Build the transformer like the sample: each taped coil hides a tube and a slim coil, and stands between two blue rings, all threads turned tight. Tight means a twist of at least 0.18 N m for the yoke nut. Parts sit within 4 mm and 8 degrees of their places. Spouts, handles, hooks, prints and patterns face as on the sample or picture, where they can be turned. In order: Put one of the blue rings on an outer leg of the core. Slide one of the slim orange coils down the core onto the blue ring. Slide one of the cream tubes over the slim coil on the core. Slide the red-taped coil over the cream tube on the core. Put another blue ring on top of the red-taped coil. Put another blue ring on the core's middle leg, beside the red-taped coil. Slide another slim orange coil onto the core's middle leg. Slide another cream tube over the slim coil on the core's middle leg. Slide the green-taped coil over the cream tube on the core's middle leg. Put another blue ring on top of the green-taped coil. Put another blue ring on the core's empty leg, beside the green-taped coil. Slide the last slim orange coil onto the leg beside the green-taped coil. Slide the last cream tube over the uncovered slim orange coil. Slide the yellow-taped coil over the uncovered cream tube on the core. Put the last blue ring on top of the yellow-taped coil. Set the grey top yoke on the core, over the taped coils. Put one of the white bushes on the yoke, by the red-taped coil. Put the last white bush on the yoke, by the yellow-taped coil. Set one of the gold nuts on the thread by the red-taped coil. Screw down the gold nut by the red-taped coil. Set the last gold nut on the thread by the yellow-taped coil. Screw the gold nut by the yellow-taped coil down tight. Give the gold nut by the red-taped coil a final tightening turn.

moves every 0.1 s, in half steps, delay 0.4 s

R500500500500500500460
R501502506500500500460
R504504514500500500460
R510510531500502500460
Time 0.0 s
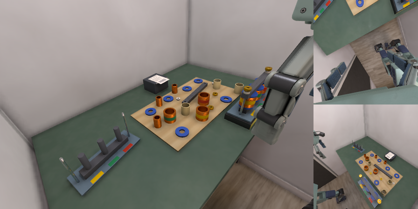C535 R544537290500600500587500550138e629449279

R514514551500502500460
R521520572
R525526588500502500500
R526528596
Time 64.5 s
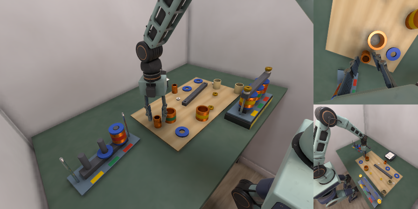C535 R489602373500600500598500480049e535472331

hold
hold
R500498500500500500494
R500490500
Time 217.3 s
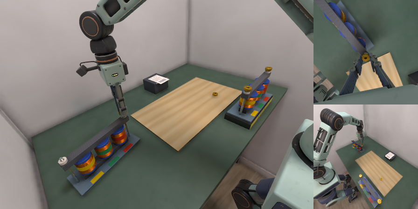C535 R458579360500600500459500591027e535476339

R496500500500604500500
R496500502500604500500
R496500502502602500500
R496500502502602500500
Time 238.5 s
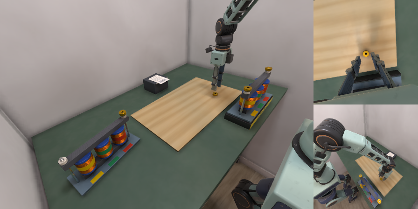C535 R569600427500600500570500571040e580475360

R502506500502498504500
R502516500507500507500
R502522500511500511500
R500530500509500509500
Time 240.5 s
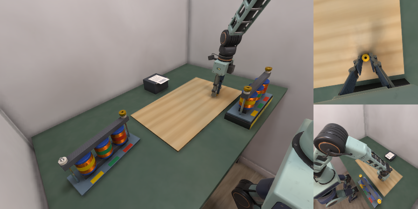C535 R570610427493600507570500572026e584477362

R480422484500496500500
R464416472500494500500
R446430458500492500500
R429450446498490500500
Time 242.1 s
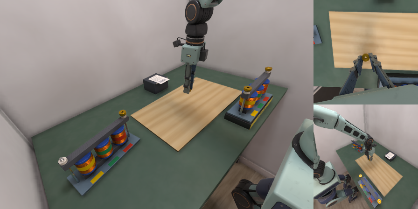C535 R523580391492600505550500587026e570457332

R418486436500486502500
R416486436500488500500
R416488436498488500500
R416486436498486502500
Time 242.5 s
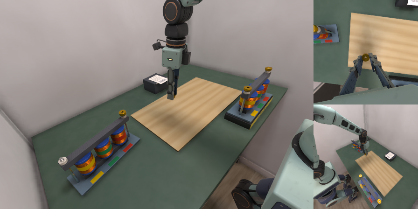C535 R504577377491600504541500591026e565456328

R418486436500486502500
R418486436500488500500
R415488434500488500500
R418488436500486502500
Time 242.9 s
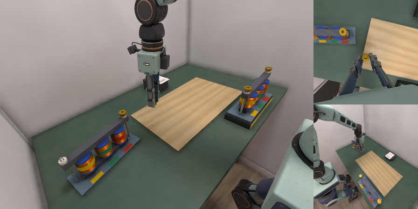C535 R486574362491600503532500595026e558457325

R417486434498486502500
R418486436498488502500
R416486436500488502500
R416486436500488500500
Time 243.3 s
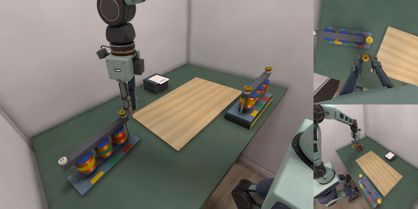C535 R467571348491600503523499597026e549460324

R416488436500488500500
R418488436500486502500
R420490437500486502500
R424492441500488502500
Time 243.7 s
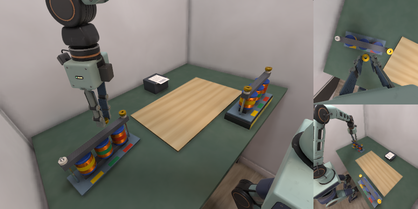C535 R449567334490600501513500599026e538466322

R436502452500490502500
R453510463500494502500
R475516481498496502500
R493518495
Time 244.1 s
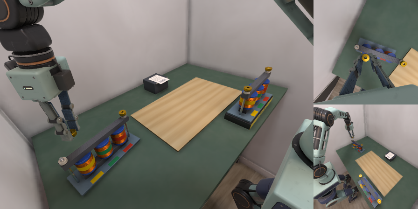C535 R431565320491600501503500600026e524475318

R500510502
hold
hold
R500506500
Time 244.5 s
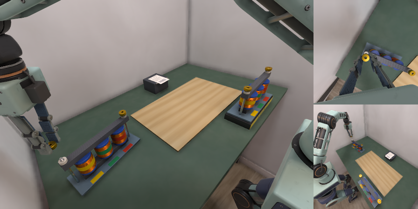C535 R422567313490600500499500600026e516483315

R502512500
R502524498
R502530498
R500532500
R500526500
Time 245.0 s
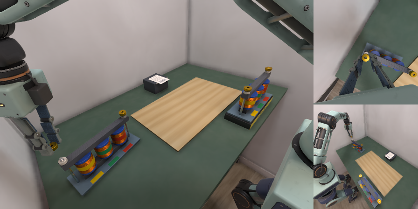C535 R422569313490599500499500600026e516484315

R500520500
R502516500e497506506
R500512500e499506506
R500510500e499504504
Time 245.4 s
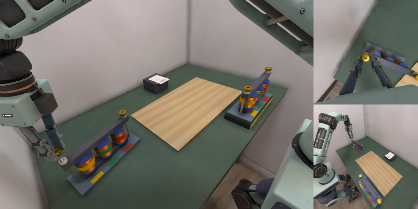C535 R422575313490600500499500600026e515485316

hold
hold
R498506502500500500515
hold
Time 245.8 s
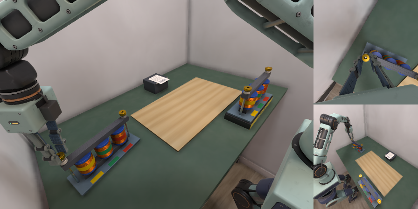C535 R423579313490600500499500600026e514486316

hold
hold
hold
R500498498500498498500
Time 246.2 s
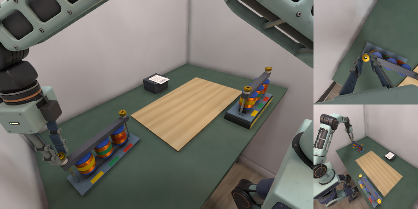C535 R423579313490599500498500600026e514486317

R500500498502494498500
R500500500501488496500
R500498500501484494500
R498500500501478494500
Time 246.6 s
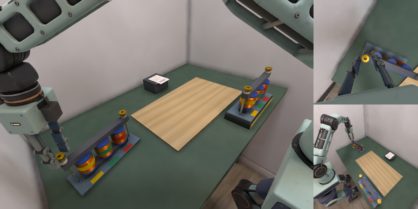C535 R422579313490599500499500600041e514487317

R498500500501474492500
R498498500501476492500
R500500498501480494500
R500500498501486496500
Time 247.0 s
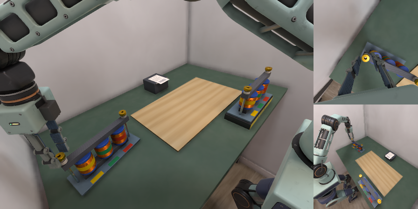C535 R422579313493600500491500600041e512489317

R500500500502486498500
R500500502500454498500
R500498502500420500500
R500500500500404500500
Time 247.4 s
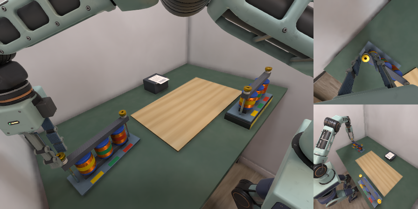C535 R422579313499600500473500596041e509493316

R500500498500400500500
R500500500500400500500
R500500502500400500500
R500500500500402500500
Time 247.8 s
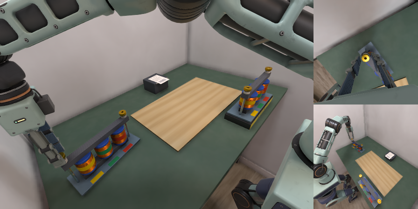C535 R422579313500600500441500581041e509495317

R500500500500400500500
R500502500500400500500
R500502500500402500500
R500500500500402500500
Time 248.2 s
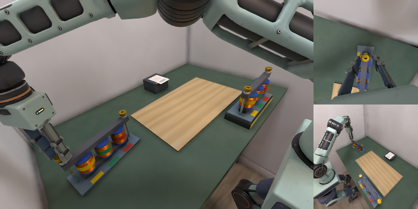C535 R422579313500600500402500518041e509497320

R500498500500408500500e500512518
R500500500498442500500
R500502502498480500500
hold
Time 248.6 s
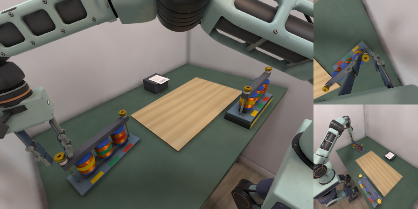C535 R422579313500600500416500445041e508499323

R500500498500500500476
hold
hold
R500500500
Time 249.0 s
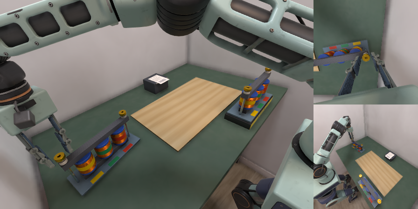C535 R422579313500600500448500415041e508500326

hold
hold
R500500500500508500500
R500500500500546500500
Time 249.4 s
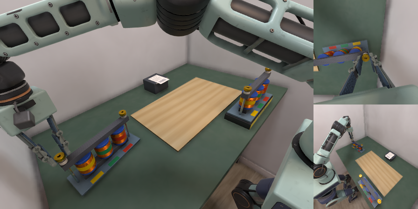C535 R422579313500600500448500414027e508500325

R500500500502584500500
R500500500502600500500
R500500500500604500500
R500500500500604500500
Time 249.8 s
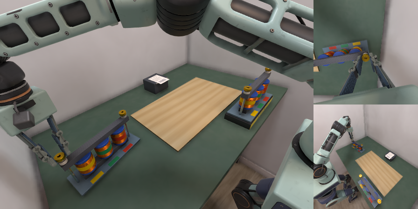C535 R422579313500600500446500416027e508500325

R500500500500606500500
R500500500500604500500
R498498500500604500500
R498498500500606498500
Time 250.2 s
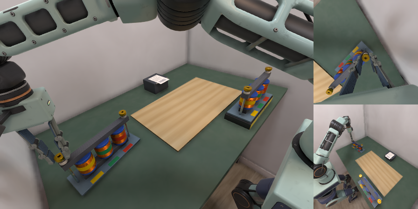C535 R422579313500600500404500471027e509498323

R498498500500606500500
R498498500500604500500
R498498500500606500500
R498498500502604500500e499498488
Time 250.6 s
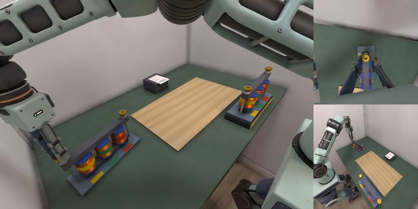C535 R422579313500600500412500548027e509495319

R500498502502606500500
R500498502500606500500
R500498500500604500500
R500498500500604500500
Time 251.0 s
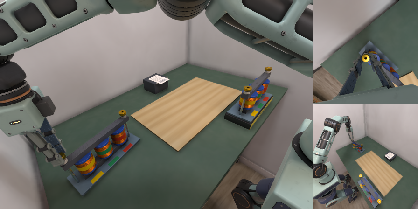C535 R422579313500600500474500597027e508494315

R500498500500606500500
R500498500500604500500
R500498500500596500515
R500498500500560500500
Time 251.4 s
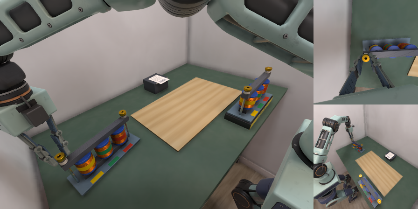C535 R422579313500600500551500586025e508493312

R500500500
hold
hold
hold
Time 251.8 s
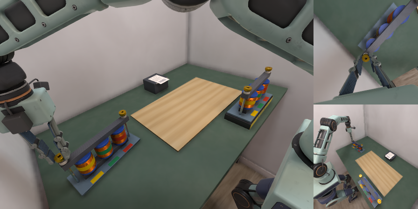C535 R422579313500600500597500525027e508492308

hold
R500500500500494500500
R500500500500458500500
R500500500500418500500
R500500500500400500500
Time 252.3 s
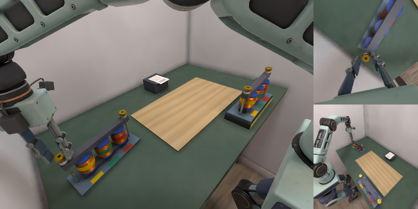C535 R422579313500600500599500516041e508492308

R500500500500396500500
R500500500500398500500
R500500500500398500500
R500500500500396500500
